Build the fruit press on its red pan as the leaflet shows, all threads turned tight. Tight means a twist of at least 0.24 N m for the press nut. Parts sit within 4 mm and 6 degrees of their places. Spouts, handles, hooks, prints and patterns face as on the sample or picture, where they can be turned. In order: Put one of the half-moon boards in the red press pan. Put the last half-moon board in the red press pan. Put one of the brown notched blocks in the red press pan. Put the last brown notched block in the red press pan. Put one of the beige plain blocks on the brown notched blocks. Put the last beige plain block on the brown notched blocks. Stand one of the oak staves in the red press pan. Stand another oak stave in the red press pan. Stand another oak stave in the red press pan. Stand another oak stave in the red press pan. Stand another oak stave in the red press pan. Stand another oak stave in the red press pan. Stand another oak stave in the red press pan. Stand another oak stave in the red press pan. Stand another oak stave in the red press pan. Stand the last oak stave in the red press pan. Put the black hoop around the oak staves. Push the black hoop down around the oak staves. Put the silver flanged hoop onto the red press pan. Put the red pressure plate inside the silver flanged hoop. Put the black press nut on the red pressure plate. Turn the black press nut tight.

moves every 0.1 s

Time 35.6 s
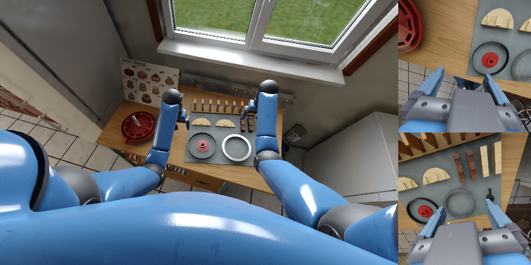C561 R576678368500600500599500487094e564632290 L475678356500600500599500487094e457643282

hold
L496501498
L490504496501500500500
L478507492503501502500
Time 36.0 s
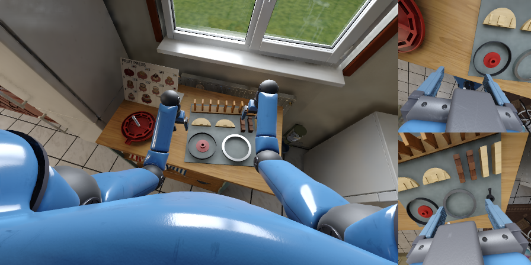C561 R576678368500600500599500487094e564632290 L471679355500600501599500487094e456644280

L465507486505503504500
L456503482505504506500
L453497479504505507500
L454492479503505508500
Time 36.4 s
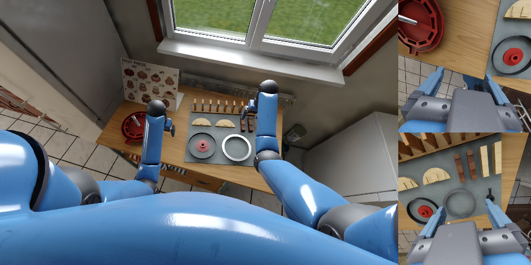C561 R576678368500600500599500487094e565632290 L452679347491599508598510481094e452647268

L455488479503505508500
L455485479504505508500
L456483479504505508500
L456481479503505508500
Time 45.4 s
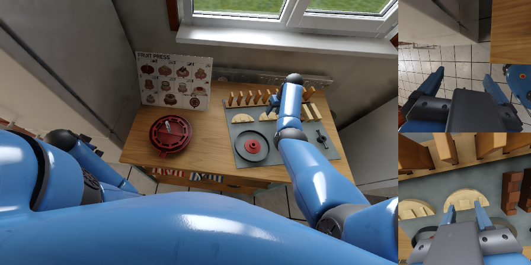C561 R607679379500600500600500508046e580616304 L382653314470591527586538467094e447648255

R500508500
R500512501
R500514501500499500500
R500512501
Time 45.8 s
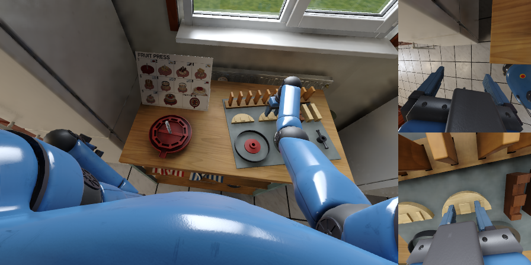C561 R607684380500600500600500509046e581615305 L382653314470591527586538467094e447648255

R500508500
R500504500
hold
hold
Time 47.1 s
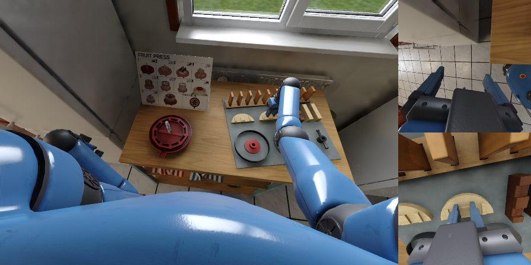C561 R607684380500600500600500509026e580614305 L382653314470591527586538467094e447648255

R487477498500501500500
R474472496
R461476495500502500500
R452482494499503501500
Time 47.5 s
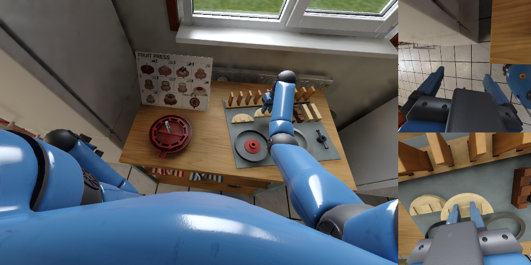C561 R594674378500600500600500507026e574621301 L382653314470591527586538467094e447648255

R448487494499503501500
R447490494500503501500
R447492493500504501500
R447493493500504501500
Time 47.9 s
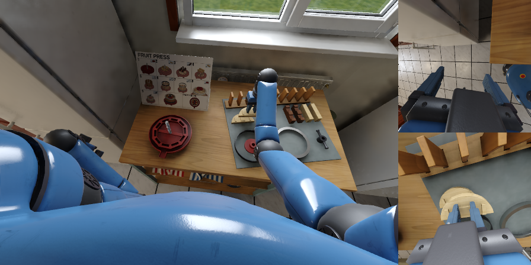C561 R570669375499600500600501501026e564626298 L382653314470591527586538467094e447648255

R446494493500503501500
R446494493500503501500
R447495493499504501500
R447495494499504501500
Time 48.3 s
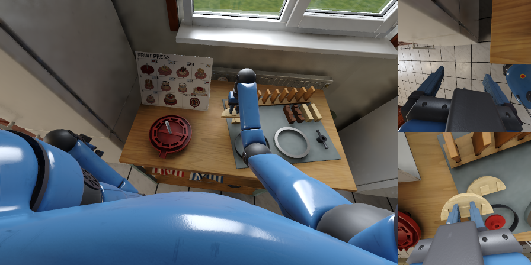C561 R547667373498600500600501496026e554628295 L382653314470591527586538467094e447648255

R447495493500503501500
R447495493500503501500
R447496492500504501500
R447496493500504501500
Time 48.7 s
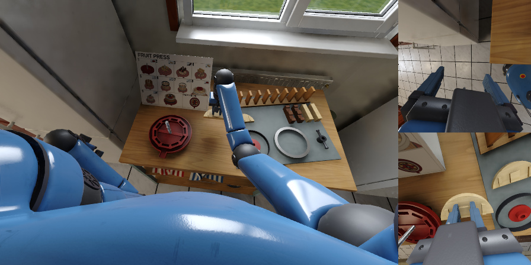C561 R523665369498600500599502490026e544628295 L382653314470591527586538467094e447648255

R446496493500503501500
R446497492500503501500
R447498491500504501500
R447498492501504502500
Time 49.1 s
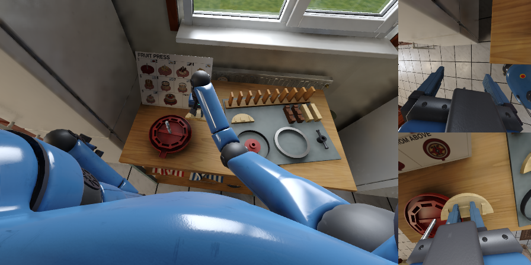C561 R499664366497600500599503484026e533625295 L382653314470591527586538467094e447648255

R447499491501503502500
R447501491500503501500
R448504491500503501500
R450507492500503501500
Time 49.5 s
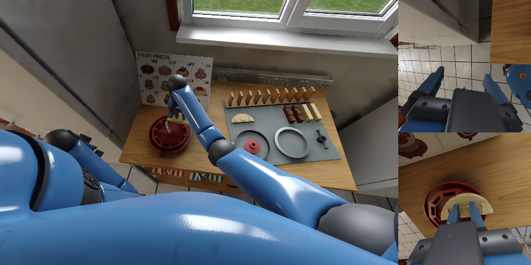C561 R478665363496600501598504480026e522620295 L382653314470591527586538467094e447648255

R460512493
R472515495
R486516497
R496514499
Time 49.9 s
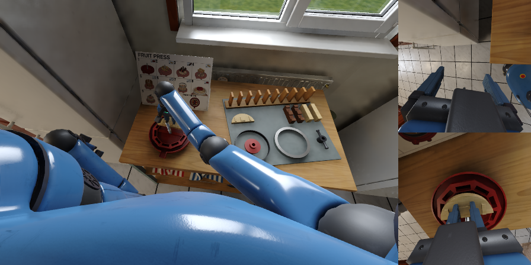C561 R465673360495600501598505479026e515614296 L382653314470591527586538467094e447648255

R501508500
hold
hold
hold
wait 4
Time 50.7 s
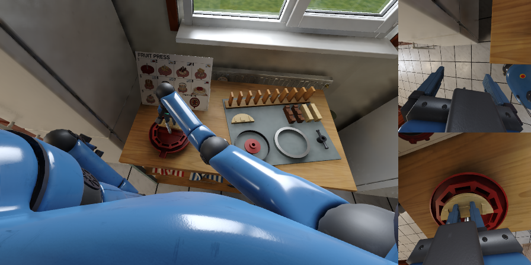C561 R465674361495600501598505479026e515615295 L382653314470591527586538467094e447648255

R500499500501500500500
R500501497
R499505493
R499506495
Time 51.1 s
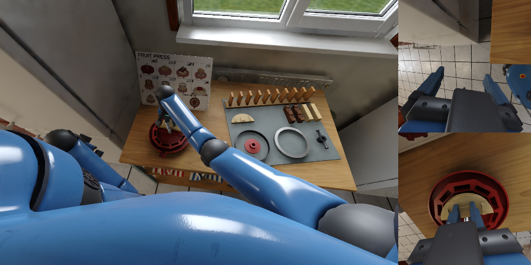C561 R465675359495600502598505479026e515616294 L382653314470591527586538467094e447648255

R500504498
R501503500
R502502500
R501503500500500499500
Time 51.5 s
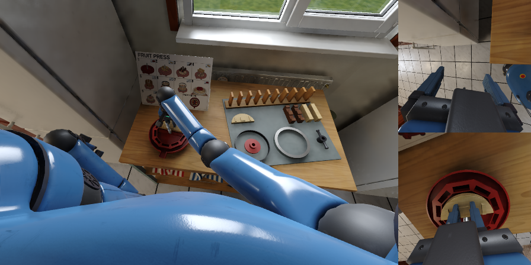C561 R465677359495600502598505479026e516617294 L382653314470591527586538467094e447648255

R500504500499500497500
R499505501499500497500
R499505501500500497500
R499506500
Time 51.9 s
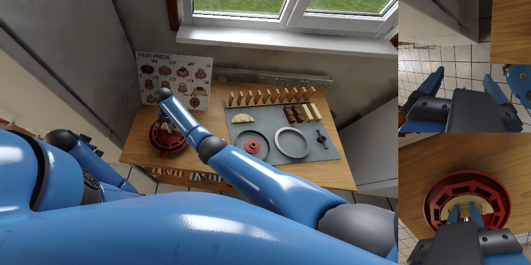C561 R465679359499600501598501479026e514614295 L382653314470591527586538467094e447648255

R499505499
R500503499
hold
R500500500
hold
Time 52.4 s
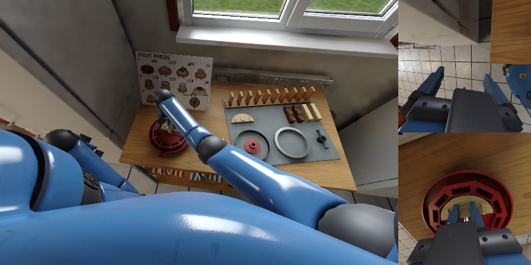C561 R465681359500600501598500479026e513613295 L382653314470591527586538467094e447648255

R500500500
hold
R500500500500500500510
hold
hold
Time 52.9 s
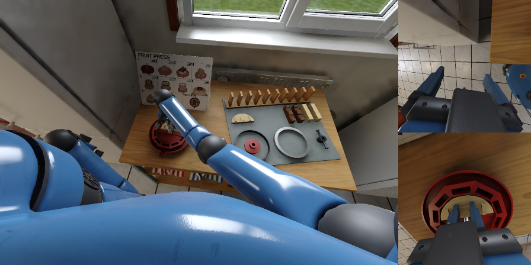C561 R465681359500600501598500479026e513613296 L382653314470591527586538467094e447648255

hold
hold
hold
R500498499
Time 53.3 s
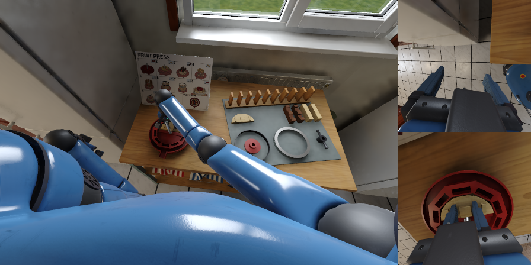C561 R465681359500600501598500479036e513613296 L382653314470591527586538467094e447648255

R501492499
R502485501
R510478504
R520475507500500500510
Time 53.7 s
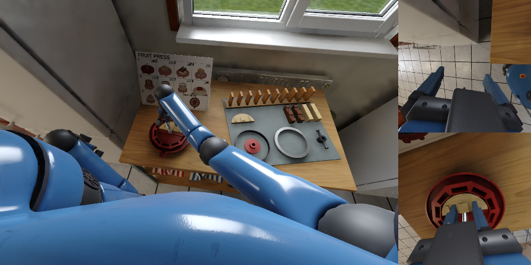C561 R468673360500600501598500479036e515615295 L382653314470591527587538467094e447648255

R534481511
R544488513
R549494512
R550497511
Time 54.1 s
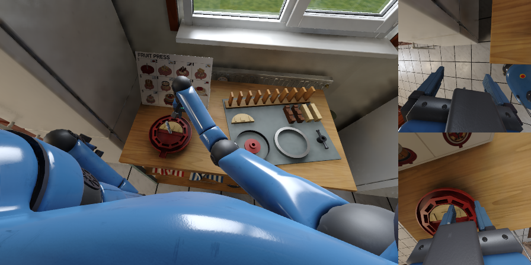C561 R487669365499600501598501479046e524620295 L382653314470591527586538467094e447648255

R550500510
R549502508
R550503507
R550504507
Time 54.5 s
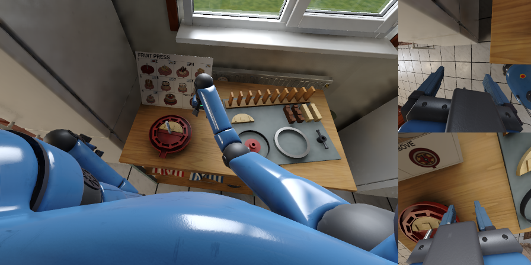C561 R509669369499600501598501479046e535626295 L382653314470591527587538467094e447648255

R549506506
R548506505
R546507504500495499500
R545508505500490499500
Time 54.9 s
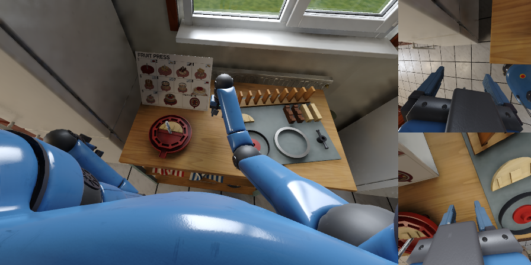C561 R530673371500600501599500484046e545629294 L382653314470591527586538467094e447648255

R546509505500487500500
R547510506500486500500
R547510507500487499500
R545509507500489499500
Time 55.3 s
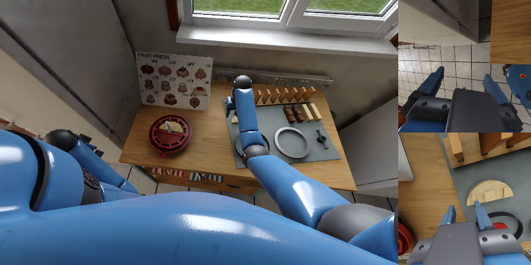C561 R551677374500600500600500504046e553629294 L382653314470591527586538467094e447648255

R541507506500493500500
R536505505
R526502504
R517500502
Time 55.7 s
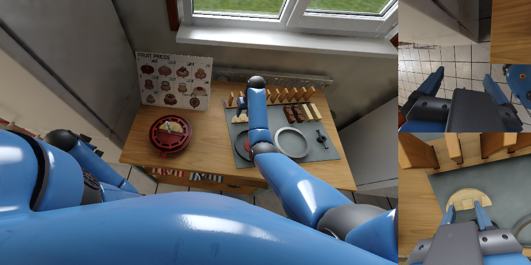C561 R565679376499600500600501508046e560628296 L382653314470591527586538467094e447648255

R508499501
hold
hold
hold
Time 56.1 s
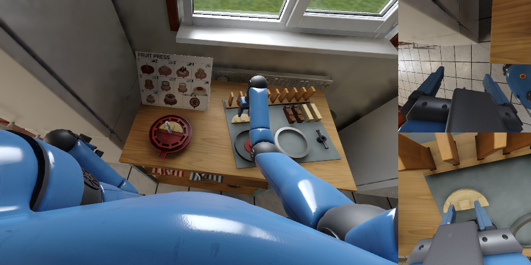C561 R566679376500600500600500508046e561627296 L382653314470591527586538467094e447648255

hold
R500504500
R499509500
R499513500500499499500
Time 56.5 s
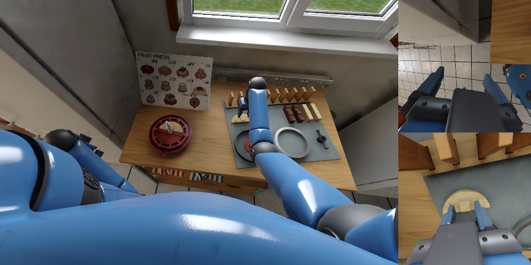C561 R566682376500600500600500508046e561628296 L382653314470591527586538467094e447648255

R499514500
R499512500
R499508500
R500504500
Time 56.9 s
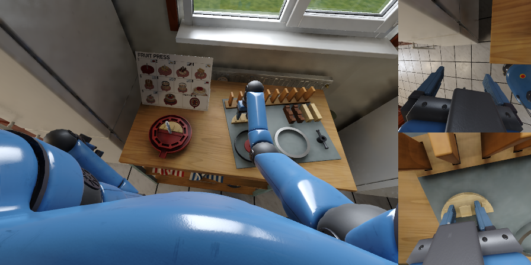C561 R566686376501600500600499509046e560628296 L382653314470591527586538467094e447648255

hold
hold
R500499500500500500460
R500500500500500500460
R500500500500500500460
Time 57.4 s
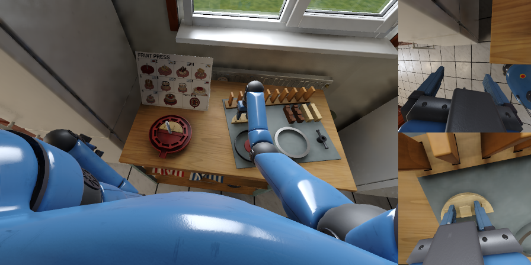C561 R566687376501600500600499509037e560628296 L382653314470591527586538467094e447648255

R500499499500500500463
hold
hold
R500498500
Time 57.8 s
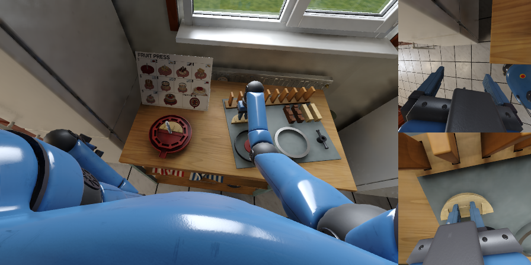C561 R566686376501600500600499509026e560628296 L382653314470591527586538467094e447648255

R500492500
R499483500500499500500
R495472499500495500500
R489464498500491500500
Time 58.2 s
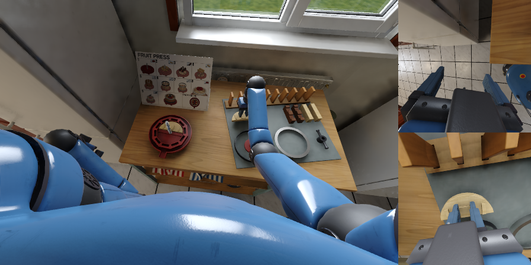C561 R564677376501600501599499514026e560628296 L382653314470591527586538467094e447648255

R483469495500487500500
R478478493500483500500
R476486492501481500500
R476491492502481501500
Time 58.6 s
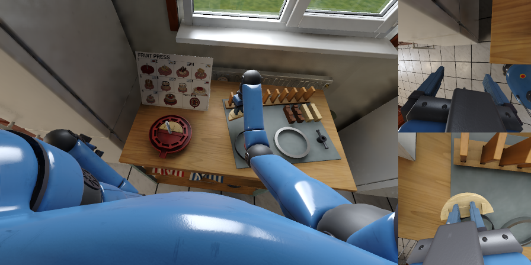C561 R555668373500600502592499539026e556629295 L382653314470591527586538467094e447648255

R476495490502482501500
R475497490502482500500
R475499489502481500500
R476500488502481500500
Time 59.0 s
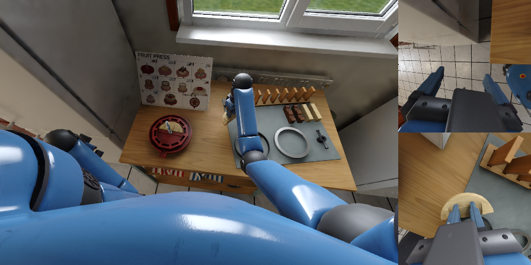C561 R544667368499600506577497564026e552632290 L382653314470591527586538467094e447648255

R476501487502482500500
R476502487502482500500
R477503487501481499500
R477503487501481499500
